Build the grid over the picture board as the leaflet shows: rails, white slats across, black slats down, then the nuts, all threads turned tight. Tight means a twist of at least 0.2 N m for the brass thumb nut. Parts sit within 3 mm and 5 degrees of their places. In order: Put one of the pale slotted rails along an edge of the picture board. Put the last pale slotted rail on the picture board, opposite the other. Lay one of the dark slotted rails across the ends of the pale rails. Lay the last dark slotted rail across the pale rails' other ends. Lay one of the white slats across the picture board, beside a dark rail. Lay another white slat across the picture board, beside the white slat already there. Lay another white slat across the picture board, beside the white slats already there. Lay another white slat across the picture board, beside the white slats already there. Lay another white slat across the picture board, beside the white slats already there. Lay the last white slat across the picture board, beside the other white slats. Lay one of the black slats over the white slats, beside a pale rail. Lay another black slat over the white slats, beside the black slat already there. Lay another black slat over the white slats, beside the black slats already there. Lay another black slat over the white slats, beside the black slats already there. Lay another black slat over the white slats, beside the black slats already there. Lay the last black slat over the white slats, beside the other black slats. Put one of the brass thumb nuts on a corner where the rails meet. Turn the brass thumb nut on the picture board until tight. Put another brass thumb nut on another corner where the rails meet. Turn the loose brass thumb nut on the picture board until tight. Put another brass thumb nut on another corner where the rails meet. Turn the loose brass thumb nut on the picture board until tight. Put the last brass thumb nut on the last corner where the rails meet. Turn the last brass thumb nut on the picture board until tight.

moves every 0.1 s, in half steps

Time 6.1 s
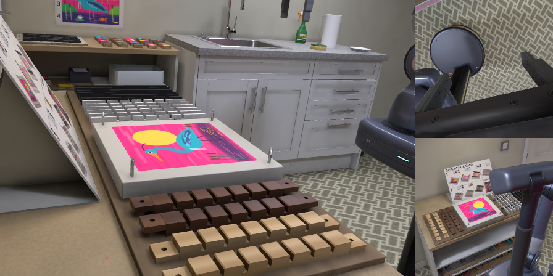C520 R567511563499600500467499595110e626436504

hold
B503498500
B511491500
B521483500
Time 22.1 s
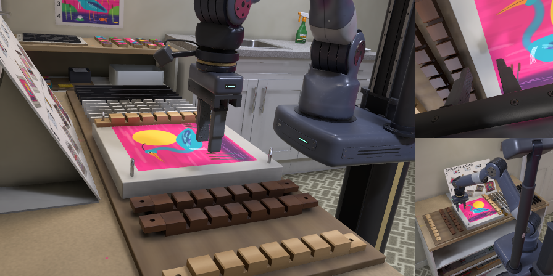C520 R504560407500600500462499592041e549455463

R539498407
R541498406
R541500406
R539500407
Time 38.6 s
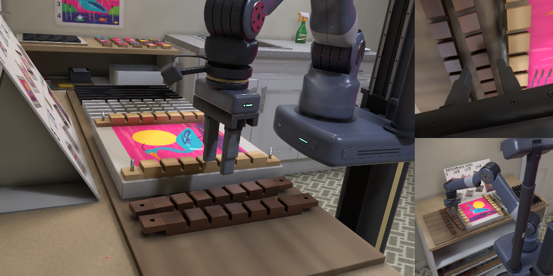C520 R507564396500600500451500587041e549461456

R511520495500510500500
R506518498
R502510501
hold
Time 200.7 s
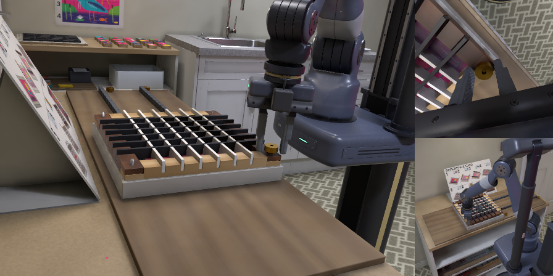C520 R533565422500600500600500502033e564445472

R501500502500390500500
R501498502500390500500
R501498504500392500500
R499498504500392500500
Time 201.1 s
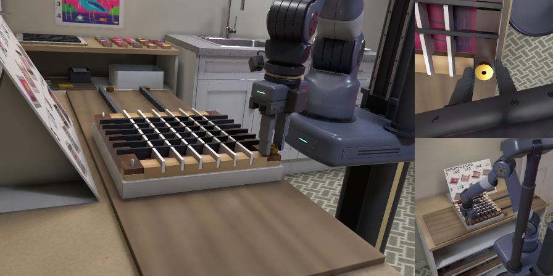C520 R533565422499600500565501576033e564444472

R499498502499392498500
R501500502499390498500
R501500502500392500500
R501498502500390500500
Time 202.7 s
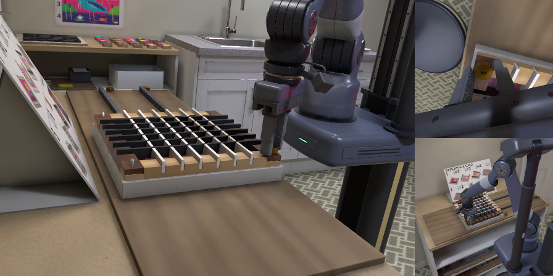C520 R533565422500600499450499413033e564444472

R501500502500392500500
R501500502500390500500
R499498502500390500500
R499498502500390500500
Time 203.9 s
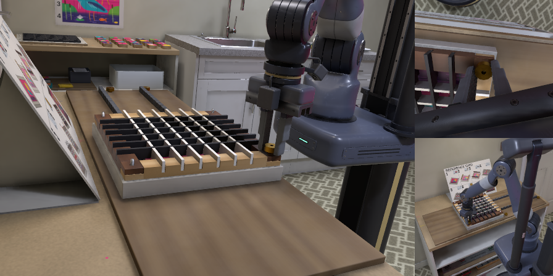C520 R533565422500600500571500430024e564445472

hold
R501498504500508500500
R501498504500546500500
R501498504500586500500
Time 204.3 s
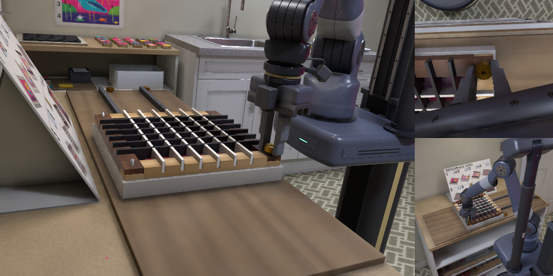C520 R533565422500600500552500415024e564445472

R501498504498606501500
R501498504500608500500
R501498504500608500500
R501498502500610500500
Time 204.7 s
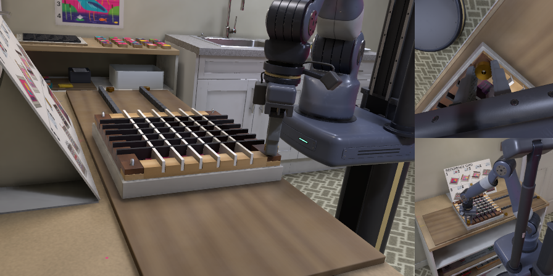C520 R533565422500600499472499404024e564444472

R501498502500610500500
R501498502500608500500
R501498502500610500500
R501498502500610500500
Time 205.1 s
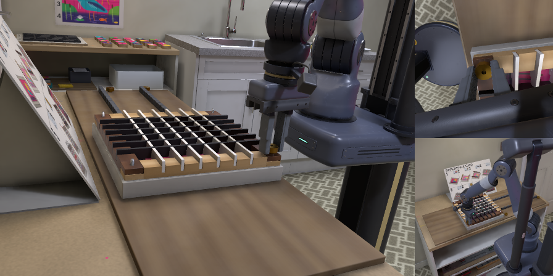C520 R533565422500600499410500456023e564444472

R501498502500608500500
R501498502500608500500
R501498502500610500500
R499498502501610502500
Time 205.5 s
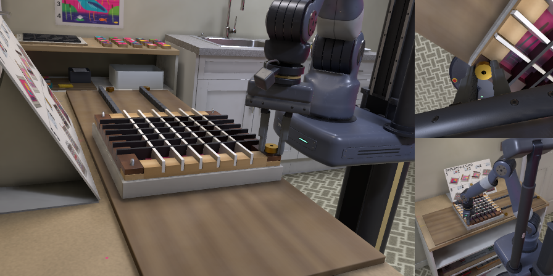C520 R533565422500600499407500536023e564444472

R499498502501608502500
R499498502500610500500
R499498502500610500500
R499498502500610500500
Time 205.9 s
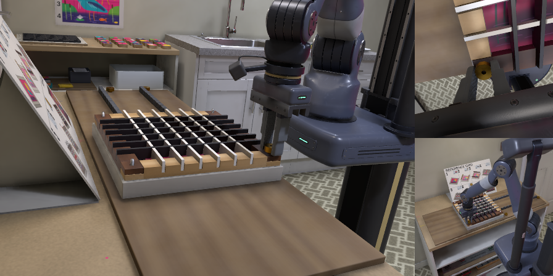C520 R533565422500600499464501593023e564445472

R499498502500610500500
R499498502501608502500
R499498502501608502500
R499498502500608500500
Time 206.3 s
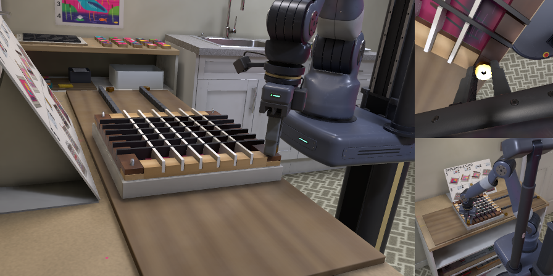C520 R533565422500600499544501590023e564445472

R499498502500610500500
R499498502500610500500
R499498502500608500500
R499498504500610500500
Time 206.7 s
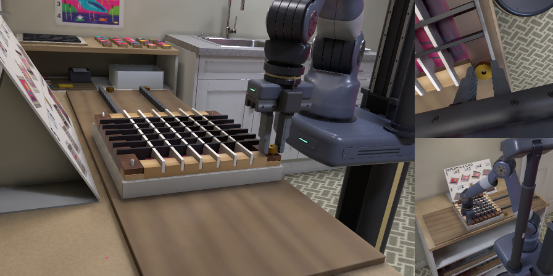C520 R533565422500600499596500527023e564445472

R499498504500608500500
R499498504500600500500
R499498504500564500500
hold
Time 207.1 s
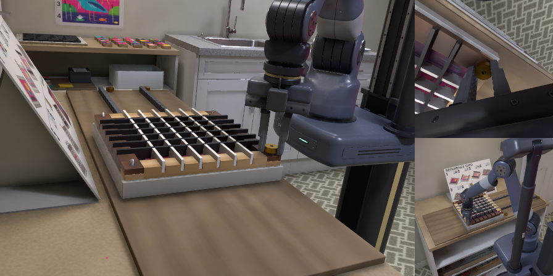C520 R533565422500600499595500469023e563445472

R499498504500502500500
hold
R499498504500500500510
hold
hold
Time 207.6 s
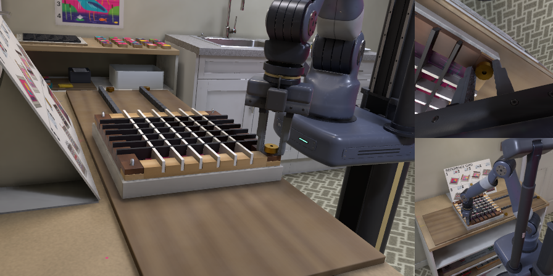C520 R533565422500600499595500468033e563444472

hold
R502500501500492500500
R502500501500454500500
R501498502500414500500
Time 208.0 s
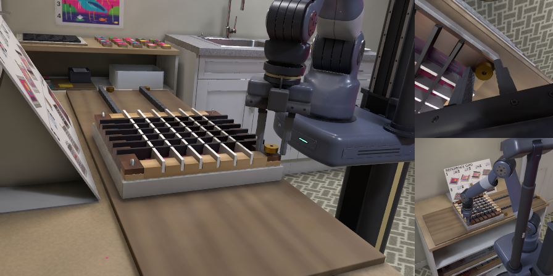C520 R533565422500600499599500483033e564445472

R499498502500398500500
R499498502500394500500
R501500502500394500500
R501500502500392500500
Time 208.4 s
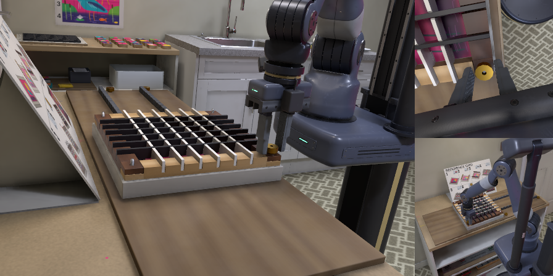C520 R533565422500600499581501559033e564445472

R501498502500394500500
R501498502500394500500
R501500502500394500500
R501500502499394498500
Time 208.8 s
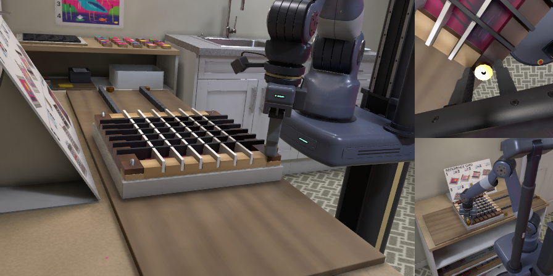C520 R533565422499600499513501599033e564444472

R499498502501392498500
R499498502500392500500
R501498502500392500500
R501498502500396500500
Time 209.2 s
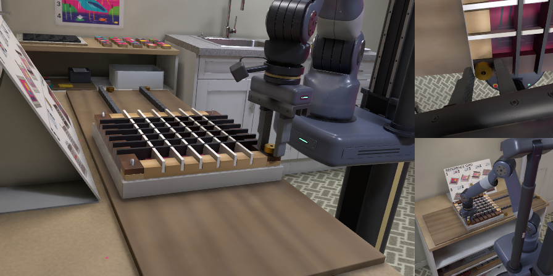C520 R533565422500600499436500577033e564445472

R501500502500394500500
R501500502500392500500
R501498502500392500500
R501498502500396500500
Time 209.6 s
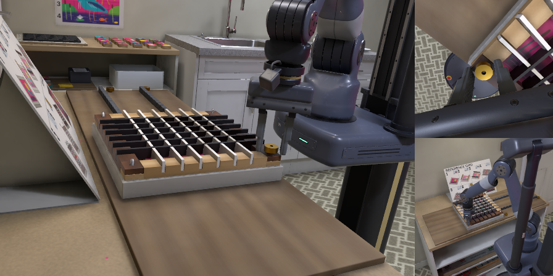C520 R533565422500600499400500507033e564445472

R501498502500394500500
R501500502500392500500
R499500502500394500500
R499498504500400500500
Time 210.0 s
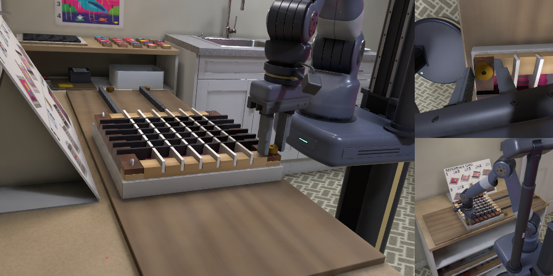C520 R533565422500600499426499432033e564445472

R501498502500438500500
hold
R501500502500498500500
hold
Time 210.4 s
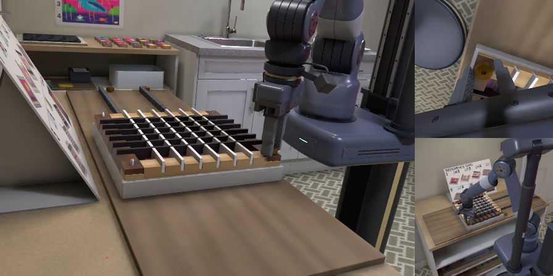C520 R533565422500600499448499415033e564445472

R499498502500500500467
hold
hold
hold
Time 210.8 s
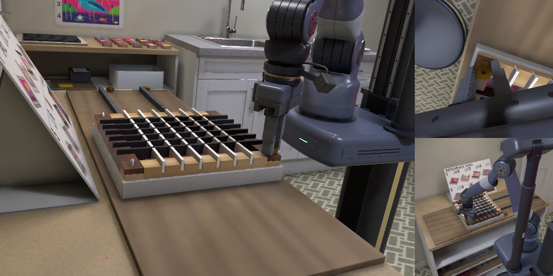C520 R533565422500600500448500415025e564445472

R501500502500508500500
R501500502500546500500
R501500502500588500500
R501500502500608500500
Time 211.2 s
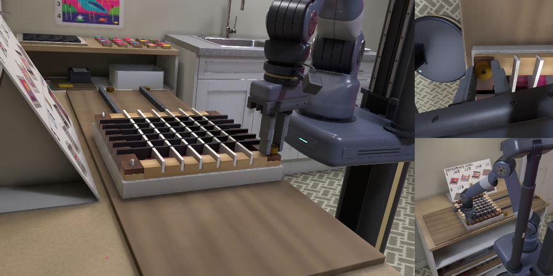C520 R533565422500600500416500446025e563445472

R501500502500608500500
R501500502500608500500
R501500502501610502500
R501500502501610502500
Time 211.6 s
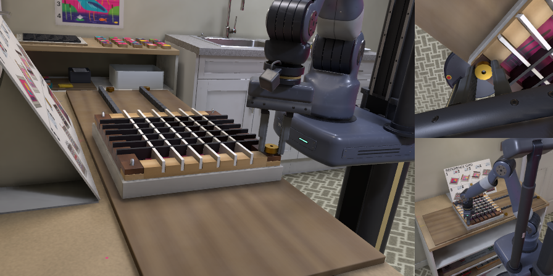C520 R533565422500600500403500526025e564445472

R499500502498608501500
R499500502498612501500
R499500502500610500500
R499500502500608500500
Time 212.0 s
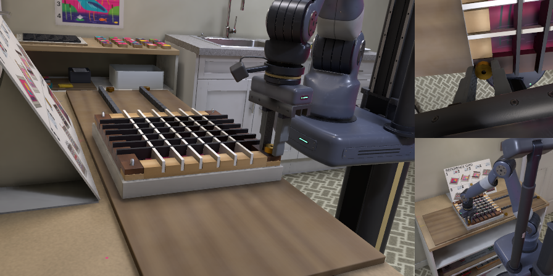C520 R533565422500600499455501589025e564445472

R499500502501610502500
R499500502501610502500
R499500502500612500500
R501498502500610500500
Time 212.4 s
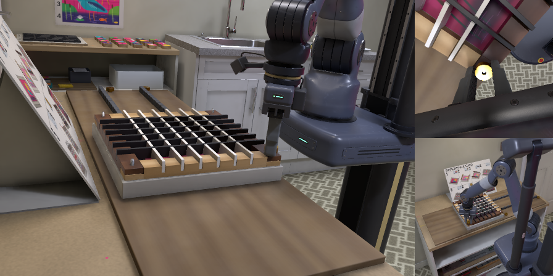C520 R533565422500600500536500593024e563445472

R501498502500610500500
R501498502498610501500
R501498502498612501500
R501500502500612500500
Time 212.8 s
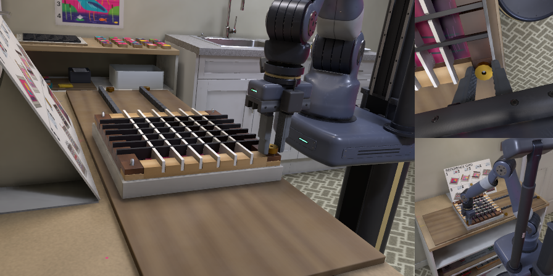C520 R533565422500600499593500537026e563445472

R499500502500606500500
R499500502501564502500
R501498502500524500500
hold
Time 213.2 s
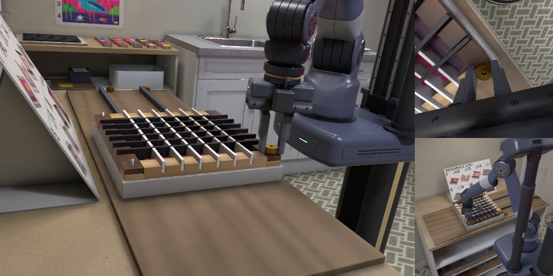C520 R533565422500600499600500499024e564445472

hold
hold
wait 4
R500498500500532500500
R500498500500558500500
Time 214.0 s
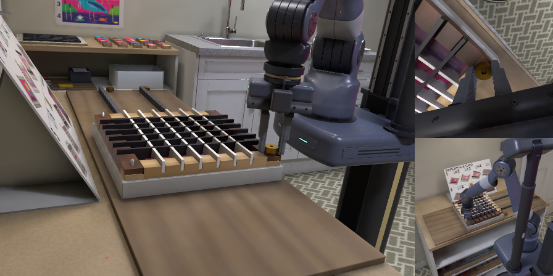C520 R533565422500600499599500484025e563445472

R501498502500542500500
R501498504500516500500
hold
hold
R501498504500500500512
